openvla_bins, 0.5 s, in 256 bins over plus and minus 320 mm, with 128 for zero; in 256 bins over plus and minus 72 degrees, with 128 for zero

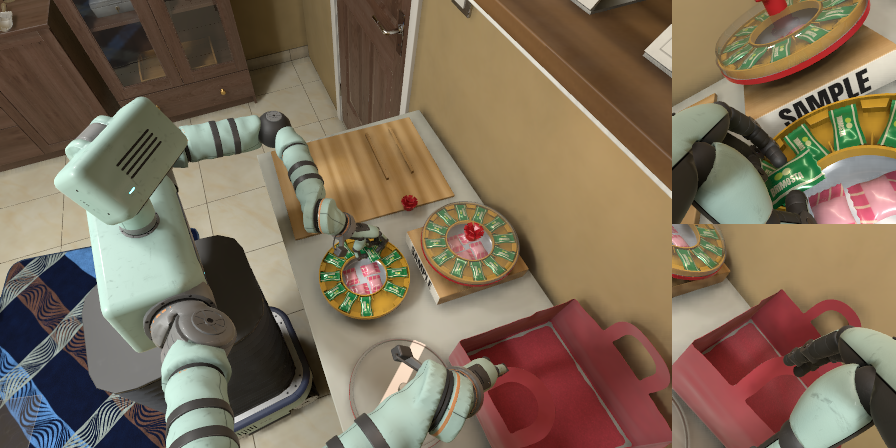R 212 259 651, 5 55 84, 90 -38 19, 81, tips 13 -10 103, 18 89 104, 3 90 105. L 91 77 1003, 20 74 65, -88 43 -22, 13, tips 14 -21 91, 15 -55 92, 6 -37 56. Base. Camera 955, -5 -55 -84

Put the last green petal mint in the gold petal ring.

128 128 128 128 128 128 255 128 128 128 128 128 128 128 128 128 137 165 108 127 125 124 29 128 128 128 128 128 128 128 128 128 128 128 128
